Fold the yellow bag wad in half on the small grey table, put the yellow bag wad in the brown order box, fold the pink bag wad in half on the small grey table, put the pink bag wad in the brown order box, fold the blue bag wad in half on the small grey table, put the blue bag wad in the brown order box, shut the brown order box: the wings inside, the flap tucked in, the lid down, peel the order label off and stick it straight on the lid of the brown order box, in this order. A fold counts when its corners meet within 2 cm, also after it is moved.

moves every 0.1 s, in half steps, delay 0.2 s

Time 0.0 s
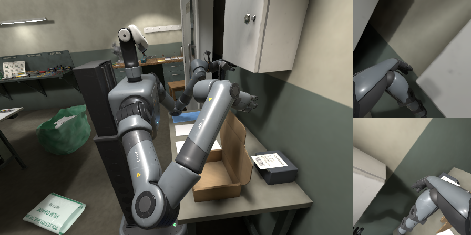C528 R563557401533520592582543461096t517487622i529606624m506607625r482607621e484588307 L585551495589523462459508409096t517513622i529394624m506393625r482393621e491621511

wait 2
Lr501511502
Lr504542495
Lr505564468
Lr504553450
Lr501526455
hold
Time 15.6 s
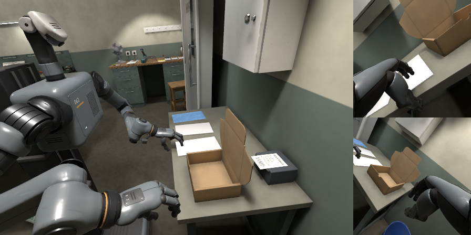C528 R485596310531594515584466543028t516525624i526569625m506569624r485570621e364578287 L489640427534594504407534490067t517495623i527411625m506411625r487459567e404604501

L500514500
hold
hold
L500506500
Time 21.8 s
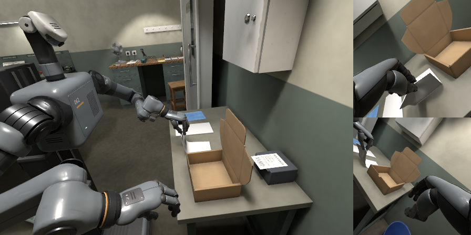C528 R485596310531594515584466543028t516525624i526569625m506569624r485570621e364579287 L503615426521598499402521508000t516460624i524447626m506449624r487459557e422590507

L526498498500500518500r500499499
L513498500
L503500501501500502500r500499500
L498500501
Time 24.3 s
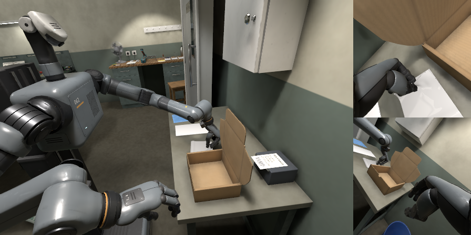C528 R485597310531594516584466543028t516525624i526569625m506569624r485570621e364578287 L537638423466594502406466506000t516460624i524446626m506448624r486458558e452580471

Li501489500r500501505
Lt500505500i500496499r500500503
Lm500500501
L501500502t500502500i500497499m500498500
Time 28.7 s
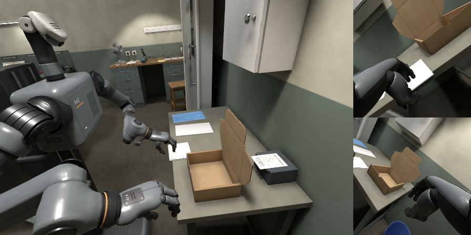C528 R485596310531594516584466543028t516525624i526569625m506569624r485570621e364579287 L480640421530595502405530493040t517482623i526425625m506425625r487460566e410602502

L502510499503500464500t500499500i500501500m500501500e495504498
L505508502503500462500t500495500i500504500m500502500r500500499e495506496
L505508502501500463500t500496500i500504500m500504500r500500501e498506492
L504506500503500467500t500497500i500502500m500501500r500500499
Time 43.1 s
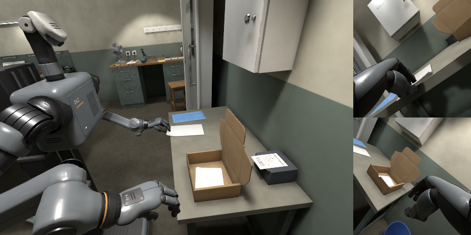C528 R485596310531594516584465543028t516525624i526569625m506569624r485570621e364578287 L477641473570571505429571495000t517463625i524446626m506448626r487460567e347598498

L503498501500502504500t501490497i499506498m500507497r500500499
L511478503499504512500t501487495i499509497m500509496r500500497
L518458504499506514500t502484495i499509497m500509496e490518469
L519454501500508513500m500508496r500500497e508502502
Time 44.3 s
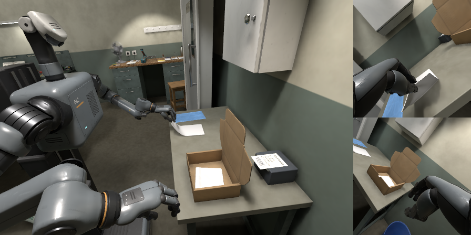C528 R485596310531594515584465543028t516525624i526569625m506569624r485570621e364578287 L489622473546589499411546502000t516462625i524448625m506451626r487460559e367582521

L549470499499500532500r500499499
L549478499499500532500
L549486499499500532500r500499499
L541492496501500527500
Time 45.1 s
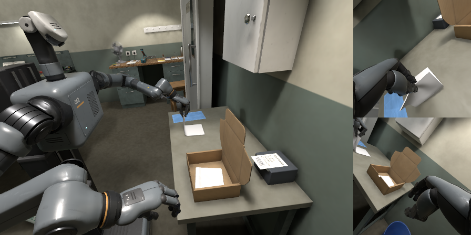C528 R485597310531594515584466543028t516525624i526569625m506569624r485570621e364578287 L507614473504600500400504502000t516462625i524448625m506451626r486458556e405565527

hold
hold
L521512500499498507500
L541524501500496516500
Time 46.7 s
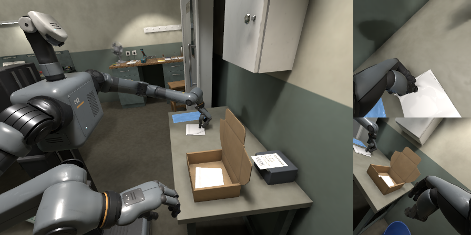C528 R485597310531594515584466543028t516525624i526569625m506569624r485570621e364578287 L533638474465594499406465497000t516462625i524448625m506451626r486458556e440576501

Li499508497
Lt501490496i500503498m500501497r500501502
Lt501501498i501493501m500492499r500501505
Lt500508499i501487501m500486501r500500507
Lt501509499i501486500m500485500r500500507
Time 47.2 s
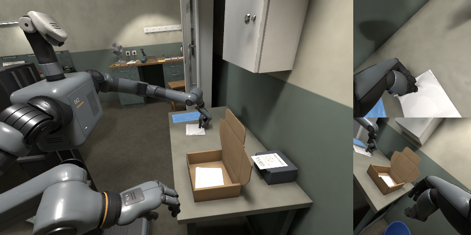C528 R485597310531594516584466543028t516525624i526569625m506569624r485570621e364578287 L533638474466594499406465497000t516462625i524449625m506451626r486458556e440576500

Li501488499m500490500r500501505
Lt500504500i501495499m500496499r500502504
Lt500501500r500501502
L500498500501500497500t500502500i500499499m500499500
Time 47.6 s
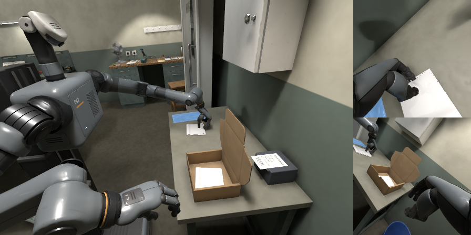C528 R485596310531594516584466543028t516525624i526569625m506569624r485570621e364578287 L533638474466594499406466497017t517470624i525437625m506436625r487459565e440576501

L507488501500506491500t500507500i501492499m500493500
L510476502500512482500t500510500i501489500m500490500
L496464502499512473500t500509500
L474458502499508469500i500496500m500495500e440492562
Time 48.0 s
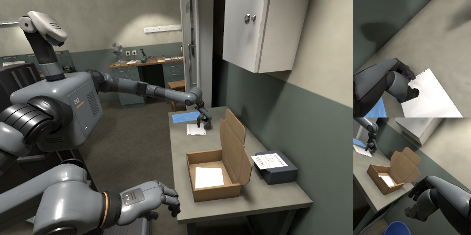C528 R485597310531594516584466543028t516525624i526569625m506569624r485570621e364578287 L534637474469595500405469499023t517473624i525434624m506434625r487460567e440576501

L443464503498504471500i500499500
L414472505499502478500
L401482505499500485500
L401488505499500489500
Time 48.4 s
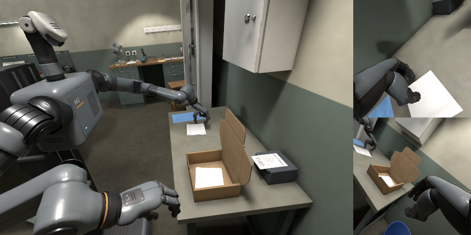C528 R485597310531594516584466543028t516525624i526569625m506569624r485570621e364579287 L529629474490599501401490506040t517481624i526425624m506425625r487460567e427574513

L419492505499500494500
L440496503498500496500
L469500501
hold
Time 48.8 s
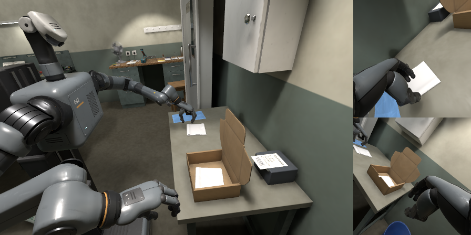C528 R485596310531594516584465543028t516525624i526569625m506569624r485570621e364579287 L509626475500600500400500506040t517481624i526425625m506425625r487460567e408571525

L500500500501500502500
hold
L500504500
L509522500
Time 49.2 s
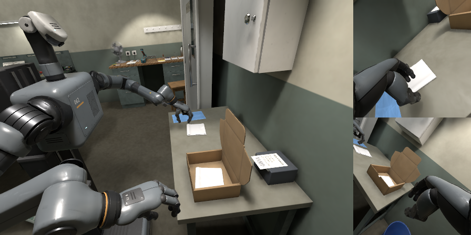C528 R485597310531594516584466543028t516525624i526569625m506569624r485570621e364579287 L505626475500600500400500506040t517482624i526425625m506425625r487460567e404569526

L517540498500498500500
L518548495
L516548496500498500500
L508540498
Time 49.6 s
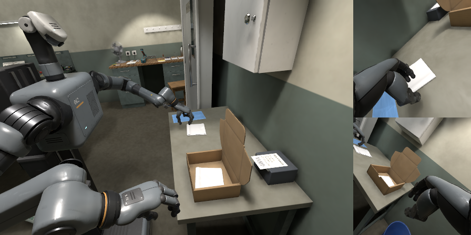C528 R485596310531594515584465543028t516525624i526569625m506569624r485570621e364579287 L507630475500600500400500505040t517481624i526425625m506425625r487460567e406572524

L502528499
L488514499500498500500
L474504498500496500500
L460502497500494500500e473490512
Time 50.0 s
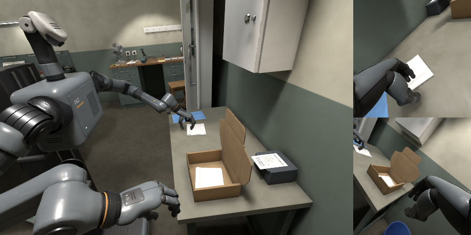C528 R485596310531594515584466543028t516525624i526569625m506569624r485570621e364579287 L509639474500600500400500505040t517482624i526425625m506425625r487460567e407578522

L450500495500494500500
L441502495500494500500
L435502494500494500500
L435500494500494500500
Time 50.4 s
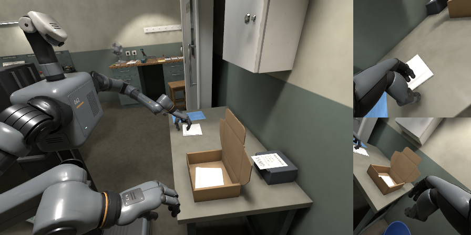C528 R485597310531594516584466543028t516525624i526569625m506569624r485570621e364579287 L501639473500600500400500501040t517482624i526425625m506425624r487460567e402577524

L437500493500494500500
L440500494501494502500
L447500494499494503500i500501500
L457502496
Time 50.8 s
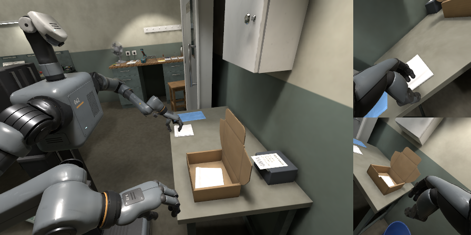C528 R485596310531594516584466543028t516525624i526569625m506569624r485570621e364579287 L487639472501600500400501496040t517482624i526425625m506425624r487460567e391574526

L469502496500496500500
L481498499502498490500e480492501
L491498500501500481500
L496502500501500472500i500499500
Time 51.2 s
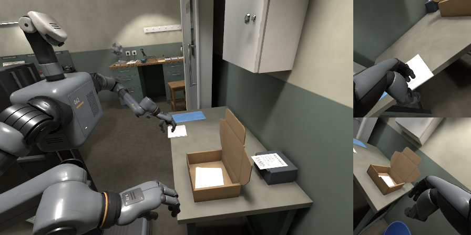C528 R485596310531594516584465543028t516525624i526569625m506569624r485570621e364579287 L478640471500600500400500493040t517482624i526425625m506425624r487460567e385572527

L496506500503500467500
L496508500503500464500
L497510499503500462500
L498510501503500462500t500495500i500502500m500502500r500500499e445544466
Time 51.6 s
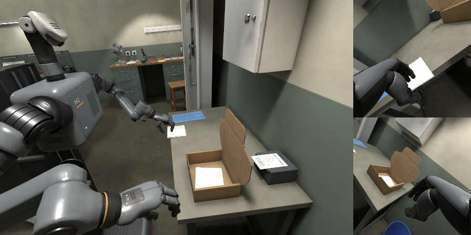C528 R485597310531594516584466543028t516525624i526569625m506569624r485570621e364579287 L476640471520598501402520492040t517482624i526425625m506425624r487460567e376574526

L499510503503498464500t500498500r500500501
L501510502503500464500t500498500i500501500m500501500r500501500
L503510501503500464500t500495499i500503499m500503499r500500499
L505510502503500464500t500497500i500505500m500504500r500500499
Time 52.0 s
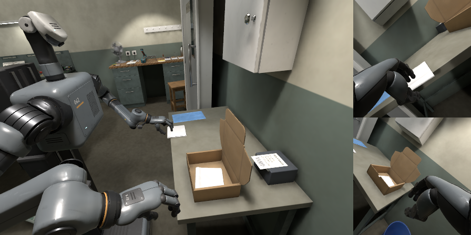C528 R485596310531594516584466543028t516525624i526569625m506569624r485570621e364579287 L477641471546589504412546493037t517479624i526426625m506426624r487460566e364584519

L505508502504500466500i500501500m500501500
L504504498502502478500t500500501i500500501m500501501r500500501
L501498497t500497500i500504500m500504500
L500496500t500496500
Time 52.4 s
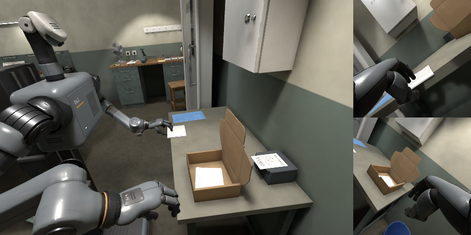C528 R485596310531594516584466543028t516525624i526569625m506569624r485570621e364579287 L478643471568573506427568494030t517476623i526430624m506429624r487460566e358592511

L498496501t500495500i499506500m500505500
L497494499t500496500i500505500m500505500
Lt500496500i500505500m500505500
L498496501t500496500i499505500m500505500
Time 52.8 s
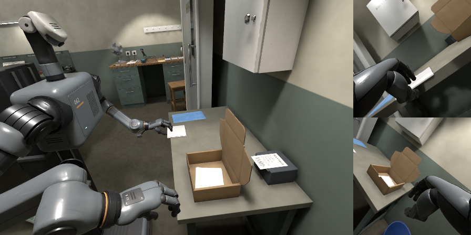C528 R485596310531594516584466543028t516525624i526569625m506569624r485570621e364579287 L478642471570571506429571495023t517473624i525433625m506433624r487460567e358591511

L498496501t500496500i500505500m500505500
Lt500496500i500505500m500505500
Lt500495500i499506500m500505500
Lt500495500i499506500m500505500
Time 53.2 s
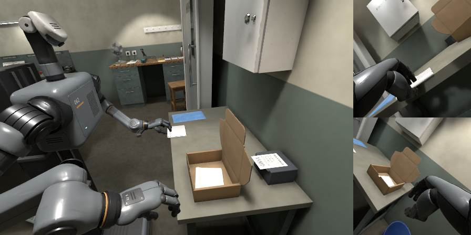C528 R485596310531594516584466543028t516525624i526569625m506569624r485570621e364579287 L478641471570571506429571495013t517468624i525439625m506439625r487460567e358591511

Lt500495500i499506500m500505500
Lt500495500i499507500m500506500
Lt500494500i499508499m500506500
Lt500492499m500507499
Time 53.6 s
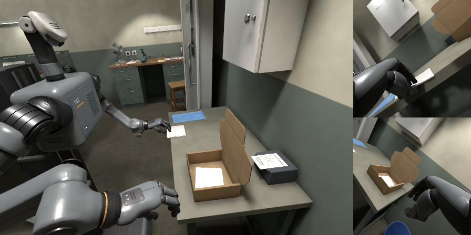C528 R485596310531594516584466543028t516525624i526569625m506569624r485570621e364579287 L478641471570571506429571495004t517464624i524444625m506444625r487460567e358591511

Lt500493498m500504498
L500500500t501488496i499509497m500506496r500500499
L505482497t502484495i499511496m500508496r500500497
L512458496t502483495m500508496
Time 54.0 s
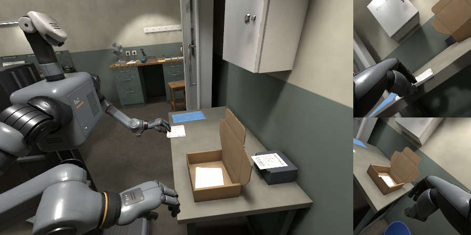C528 R485596310531594516584465543028t516525624i526569625m506569624r485570621e364579287 L478641471571571506430571495001t516464625i524446626m506447626r487460567e358591512

L517434493r500500497
L519418490t502484495r500500497e502492508
L524414481r500500497e514496509
L529418469r500500497e529508507
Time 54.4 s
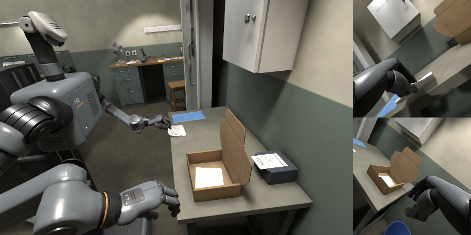C528 R485596310531594515584466543028t516525624i526569625m506569624r485570621e364579287 L480632470570571505429571495000t516463625i524447626m506448625r487460564e357590512

L534430453499502498500r500500497e547522502
L538442435500504500500e562536494
L540456422500506500500r500499497e575546483
L539468416500506500500e580550471
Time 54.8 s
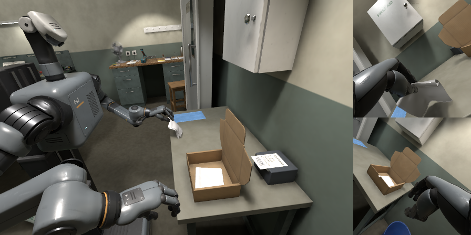C528 R485596310531594515584466543028t516525624i526569625m506569624r485570621e364579287 L486615463570571505429571495000t516463625i524447626m506448625r487460560e363592513

L540472413500506500500e582550463
L540472413500506500500r500499499e584546457
L540474413500508500500r500498499e583540451
L540474413500508500500e583532447
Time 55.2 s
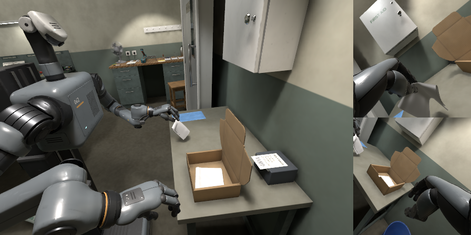C528 R485596310531594515584466543028t516525624i526569625m506569624r485570621e364578287 L495607445570571502429570498000t516463625i524447626m506448625r487459557e381602507

L540474413499506498500e581524443
L540476413499506498500e579518440
L540478413500508500500e576510439
L541482412498508501500e571504437
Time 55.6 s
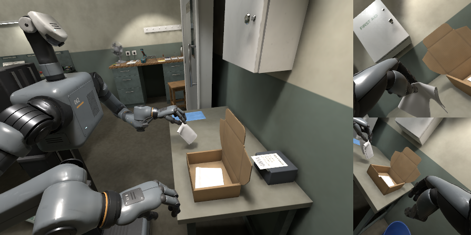C528 R485596310531594515584466543028t516525624i526569625m506569624r485570621e364578287 L504601426571571499429571502000t516463625i524447626m506448625r486457556e400610495

L543488411498508501500e566498437
L543494411500510500500
L544498413500510500500
L544502413499510498500
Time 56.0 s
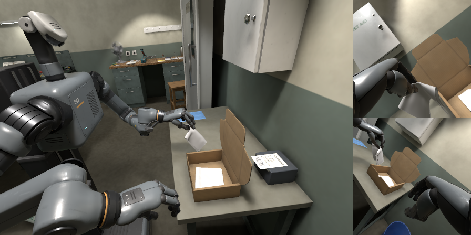C528 R485596310531594515584466543028t516525624i526569625m506569624r485570621e364578287 L513597406570571495429571506000t516463625i524447626m506448625r486457556e416611481

L544504413497512499500e559474453
L543504416498512501500e575452471
L535502434500508500500e567450480
L527500456500506500500e540468481
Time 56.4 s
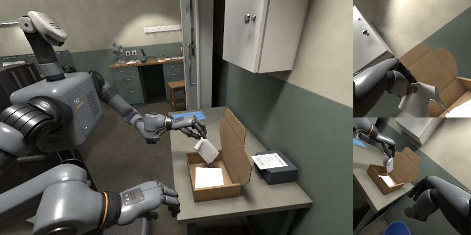C528 R485597310531594515584466543028t516525624i526569625m506569624r485570621e364579287 L523597386570571489430571511000t516463625i524447626m506449625r486457556e428608468

L513500477e517486489
L502500492
hold
hold
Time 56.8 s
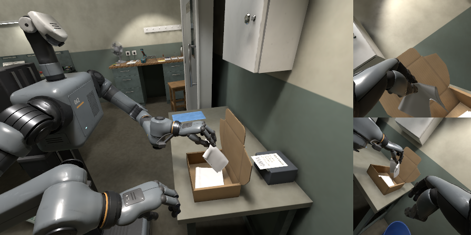C528 R485597310531594515584466543028t516525624i526569625m506569624r485570621e364578287 L529598374569571487431571515000t516463625i524447626m506449625r486457556e438600463

hold
hold
L507524496
L514550492
L511568492
